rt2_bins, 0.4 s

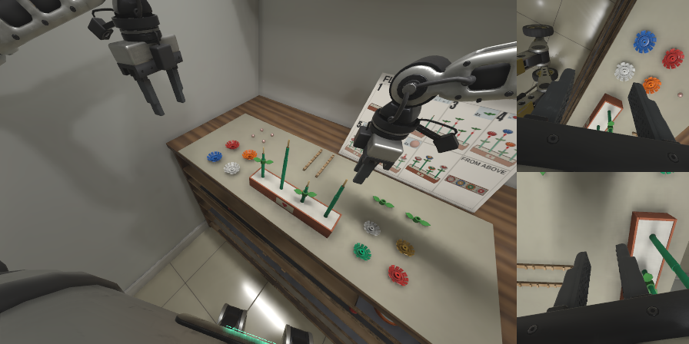R 450 -144 158, 0 1 -100, -99 17 0, 29. L 440 320 281, 0 -1 -100, 98 -17 0, 58. Base. Camera 117 20 468, 65 17 -74, 26 -97 0

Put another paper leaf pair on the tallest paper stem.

0 151 61 103 128 129 103 181 128 128 128 128 128 128 119 128 128 128
